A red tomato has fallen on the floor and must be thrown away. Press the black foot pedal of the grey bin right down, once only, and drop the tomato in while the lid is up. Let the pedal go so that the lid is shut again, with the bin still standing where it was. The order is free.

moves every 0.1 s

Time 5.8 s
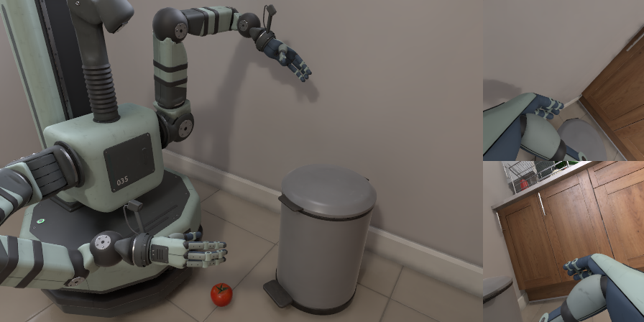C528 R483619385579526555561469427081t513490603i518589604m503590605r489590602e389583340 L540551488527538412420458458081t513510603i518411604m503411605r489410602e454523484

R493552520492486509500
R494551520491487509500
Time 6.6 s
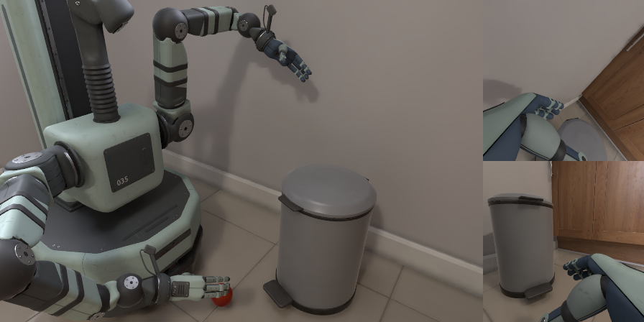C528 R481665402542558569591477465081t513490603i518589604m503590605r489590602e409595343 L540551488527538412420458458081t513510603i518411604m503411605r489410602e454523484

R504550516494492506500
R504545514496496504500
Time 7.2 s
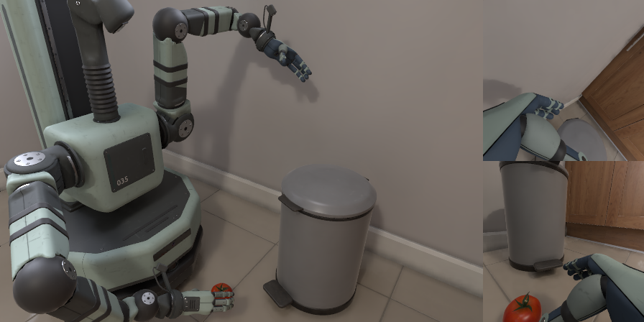C528 R483684408536563569593479470081t513490603i518589604m503590605r489590602e419609349 L540551488527538412420458458081t513510603i518411604m503411605r489410602e454523484

hold
hold
hold
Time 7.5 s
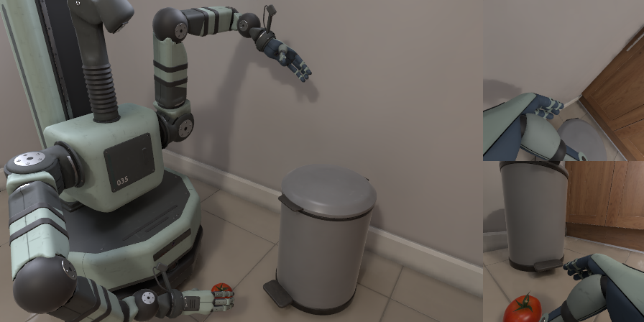C528 R483684408536563569593479470081t513490603i518589604m503590605r489590602e419609349 L540551488527538411420458458081t513510603i518411604m503411605r489410602e454523484

R501515512500496500500t500502501i500498501m500498500r500498500 Lt500498501i500502501m500502500r500502500
R504529525500492500500t500505501i500495501m500495500r500495500 Lt500496501i500505501m500505500r500505500
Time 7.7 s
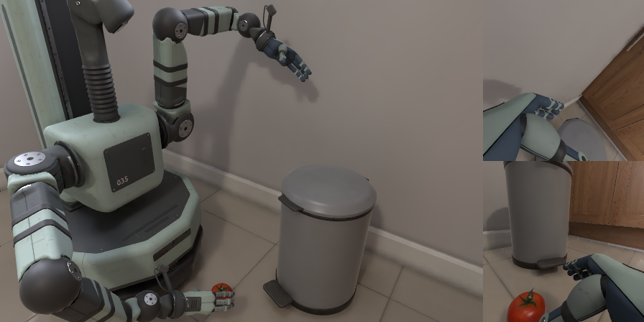C528 R483689412533563571594479474081t513491604i518588605m503589605r490589602e420611350 L540551488527538411420458458081t513509604i518412605m503412605r489411602e454523484

R506535532500491500500t500504501m500495500r500495500 Lt500496501m500505500r500505500
R508532531500493500500t500504500i500495500m500495500r500495500 Lt500495500i500505500m500505500r500505500
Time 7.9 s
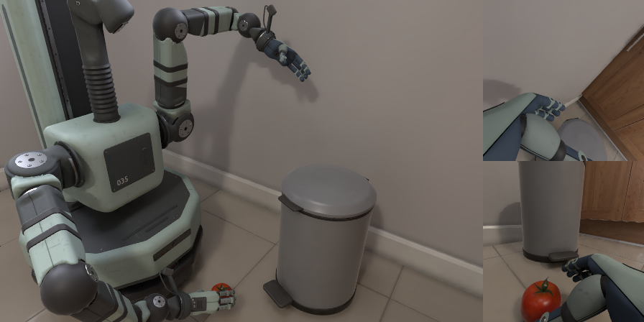C528 R484694417529563572596479479079t513494604i518584605m503585605r490585602e425618355 L540551488527538411420458458079t513507604i518416605m503415605r490414602e454523484

R507525525500496501500t500506500i500495500m500495500r500495500 Lt500494500i500505500m500505500r500505500
R505515515i500495500m500495500r500495500 Lt500495500i500505500m500505500r500505500
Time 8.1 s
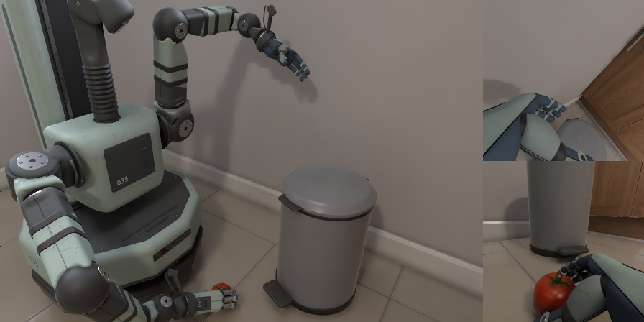C528 R486701423526563573596480482071t513498604i518580605m503582605r490582602e427623359 L540551488527538411420458458071t513502604i518420605m503418605r490418602e454523484

R503507507t500505500i500495500m500495500r500495500 Lt500494500i500505500m500505500r500505500
Rt500506500i500495500m500495500r500495500 L500500498t500494500i500505500m500505500r500505500
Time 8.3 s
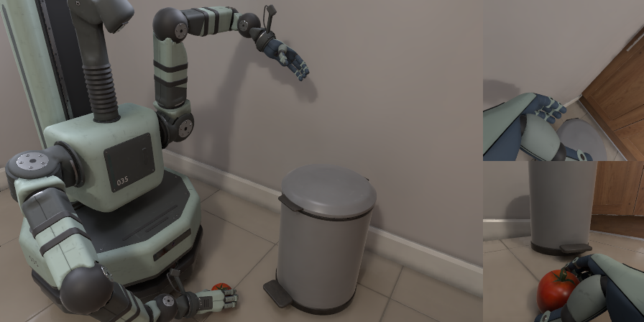C528 R487702424526563573596480482065t513500604i518577605m503579605r490579602e428625361 L540551488527538411420458458065t513499604i518423605m503421605r490421602e454523484

Rt500506500i500495500m500495500r500495500 L501503490500503498500t500494500i500505500m500505500r500505500
R500499500t500506500i500499500m500495500r500495500 L503507479500506495500t500494500i500505500m500505500r500505500e500501495
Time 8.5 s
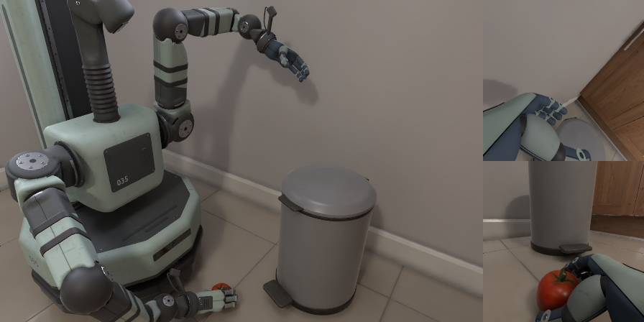C528 R487702424526563573596480482060t513503604i518576605m503576605r490575602e428625361 L540552485525538411418459460058t513495604i518426605m503425605r490424602e455524484

Rt499500500m500495500r500495500 L504512468501510492500t500495500i500505500m500505500r500505500e499501492
Rt500504500i500498500m500499500r500495500 L504516460502513490500t500495500i500505500m500505500r500505500e502502489
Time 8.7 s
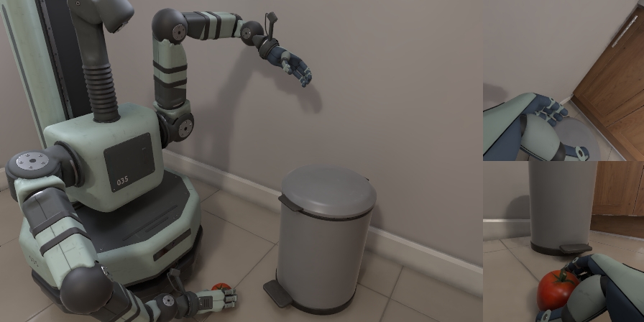C528 R487702424526563573596480482060t513503604i518576605m503575605r490573602e428625361 L541555478520537409413465466052t513492604i518429605m503428605r490427602e454524482

R500499500t500512500i500493500m500498500 L503520455502514490500t500495500i500505500m500505500r500505500e502502491
R500499500t501520499i500490500m500497499r500498500 L500522453502514489500t500495500i500505500m500505500r500505500e503503490
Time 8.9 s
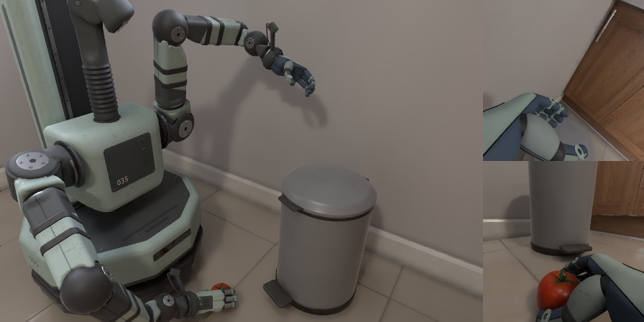C528 R487702425526563573596480482058t513504604i518575605m503575605r489572602e428625361 L542560468513537408407472476046t513489604i518432605m504431605r490431602e455524480

R500498500t501521498i500489500m500495499r500497500 L497522454502514488500t500496500i500505500m500505500r500505500e506504488
R500497500t501521498i500488500m500493499 L495523456502514488500t500496500i500505500m500505500r500505500e506503492
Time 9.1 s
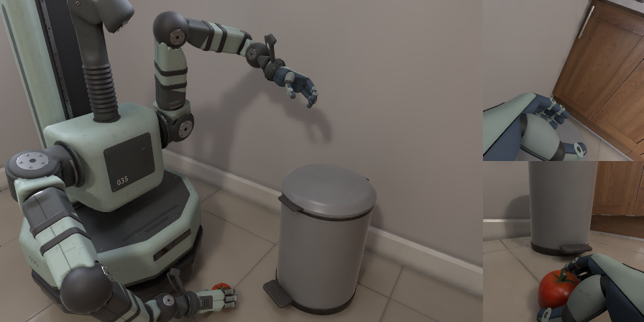C528 R487701425526563573596480482056t513506604i518574605m503574605r489572602e428625361 L541565458507538408403481485040t513487604i518435605m504434605r490434602e456525477

R500495500 L493524457502514488500t500496500i500505500m500505500r500505500e507503493
R500491499 L490525457502513487500t500496500i500505500m500505500r500505500e510505490
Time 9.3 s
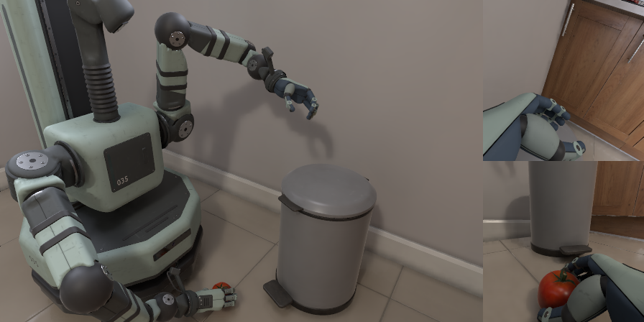C528 R487701425526563573596480482055t513507604i518574605m503574605r489571602e428624361 L540569451502539408401488492036t513485604i517438605m504436605r490436602e457526476

R500483497i499489500 L488527457502512486500t500496500i500505500m500505500r500505500e510504493
R500474492500500499500 L486527460501512486500t500496500i500505500m500505500r500505500e511504496
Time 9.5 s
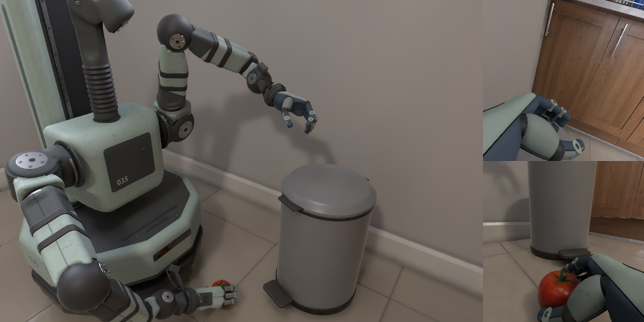C528 R487696424526563573596480482054t513507604i517573605m503573605r489571602e428621359 L536576439497541409400501503029t513482604i517441605m504440605r490440602e459526474

R503466483498501497500 L483528461501511486500t500496500i500505500m500505500r500505500e513503499
R507463474496503495500 L481530461502510485500t500496500i500505500m500505500r500505500e516506494
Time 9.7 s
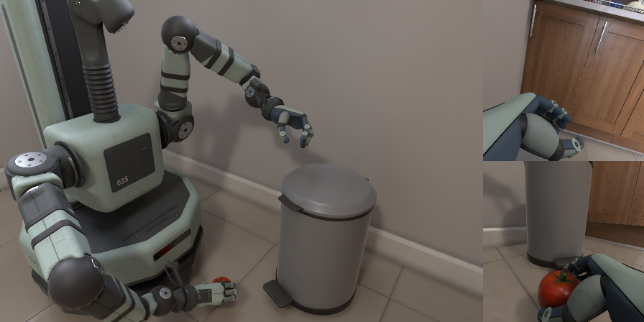C528 R487689419529564571596477481054t513507604i517573605m503573605r489571602e428616356 L533583431494542410401512512024t513480604i517445605m504443605r490443602e461527474

R511464466495504494500 L479530462502510484500t500496500i500505500m500505500r500505500e519507493
R514470461494504493500 L479531464502508484500t500496500i500505500m500505500r500505500e522509493
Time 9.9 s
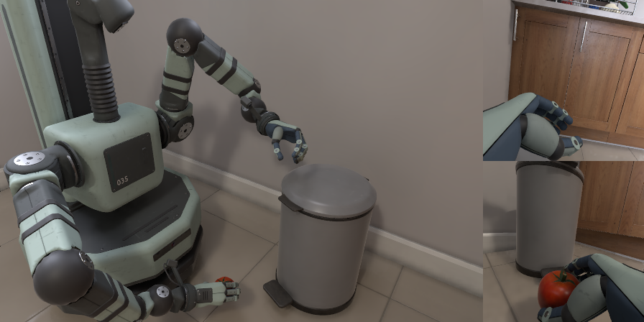C528 R490682411534565568594472479054t513507604i517573605m503573605r489571602e425608353 L528590423493545411404523519019t513478605i517448605m504446605r490446602e465529472

R516471459494504493500 L477532467502506483500t500496500i500505500m500505500r500505500e525510494
R516471459494504493500 L476534469503505482500t500496500i500506500m500505500r500505500e528514492
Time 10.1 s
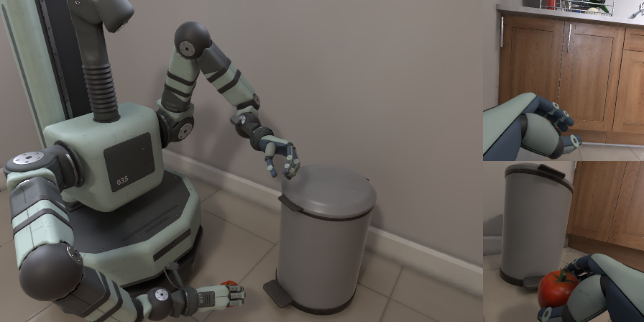C528 R494676402540566564592466478054t513507604i517573605m503573605r489571602e423603350 L523597416496547412409534523013t513476605i517451606m504449605r490449602e470530471

R516470459494504493500 L476536472504502482500t500495500i500506500m500505500r500505500e529520485
R516469460494504492500 L478537475505500482500t499495500i500506500m500505500r500505500e533524485
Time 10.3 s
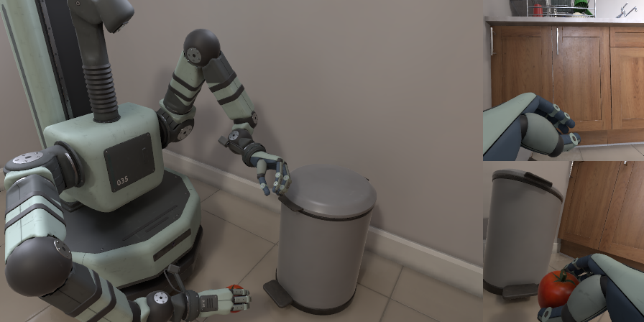C528 R497669393545567559589460477054t513507604i517573605m503573605r489571602e420598348 L518605410501551414415545525007t513473605i518454606m504452605r490452602e476534468

R517466464494504492500 L481538480506497483500t499495500i500505500m500505500r500505500e531529478
R519463469494504493500 L486540484508495485500t500495500m500505500r500505500e516537463
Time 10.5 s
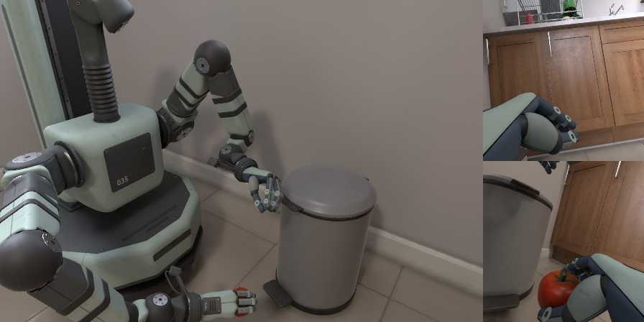C528 R501662386550567555586455476054t513507604i517573605m503573605r489571602e418594347 L515614406510555417420554526001t512470605i518457606m504455606r490455602e483540464

R522458476494505493500t499519498r500497500 L490542489510493487500t500495500e509535464
R523454483493505492500 L493544493511492488500t500495500e523531486
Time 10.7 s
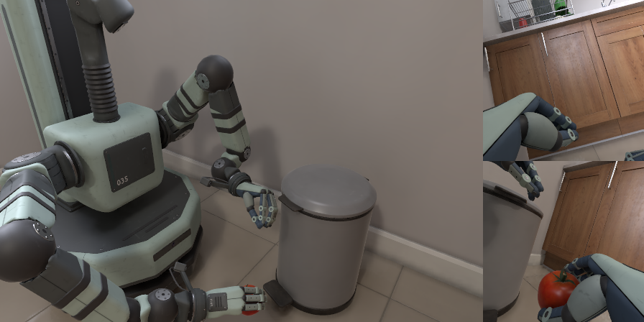C528 R506653381556566550582449475054t513507604i517573605m503573605r489571602e417588347 L514623404520560422424559526000t512468605i517459605m504458606r490458602e484548455

R523453492493504493500 L498544498511491489500t500496499i500501500e538533502
R524451499494504493500 L502546502512490490500t502486495i499507497m500504498e539541503
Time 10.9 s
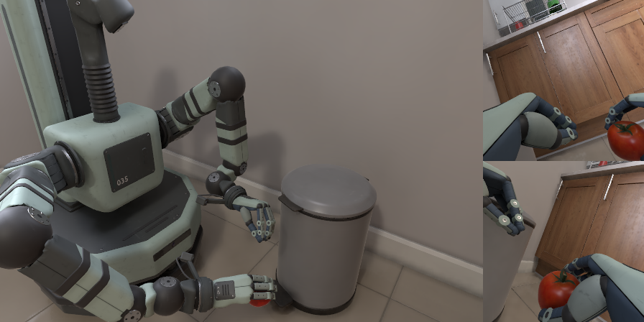C528 R511643379561566545579444476054t512507604i517573605m503573605r489571602e416583347 L514633404530564429427563526000t512466605i518458605m504458605r490458602e492554455

R523452506494505493500 L504548506513490492500t501494498i500503499m500502499e532547497
R522453512493505493500 L505549509513490494500t501496499
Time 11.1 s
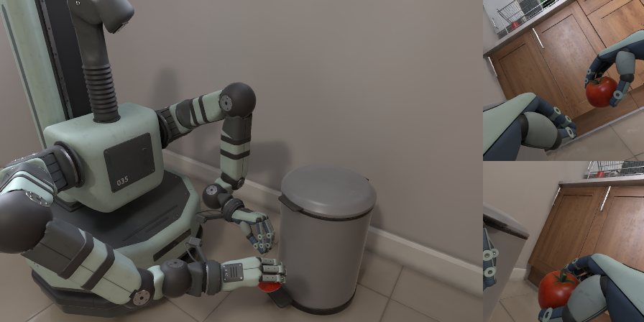C528 R516633381566564540575438476054t512507604i517573605m503573605r489571602e417577349 L515644405539569439428564527000t512465604i518458606m503459605r490458602e498564455

R522454516493504493500e507479511 L506550512512490494500t501497499
R521455520494504492500 L506549514511491495500
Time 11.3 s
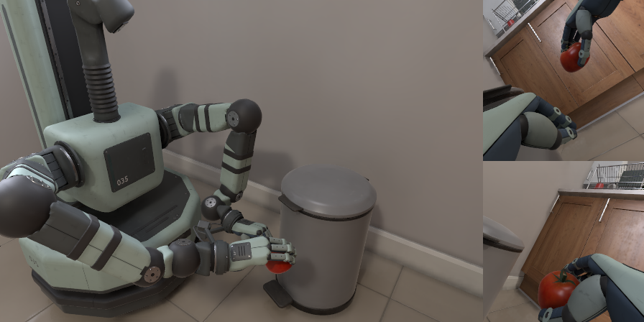C528 R521623384570562535571433477054t512507604i517573605m503573605r489571602e419572352 L517655408546572448429565528000t512466604i518458605m503459605r490458602e502574453

R521455522494504492500 L505549516511492495500
R520456525494504493500 L505548519511493495500
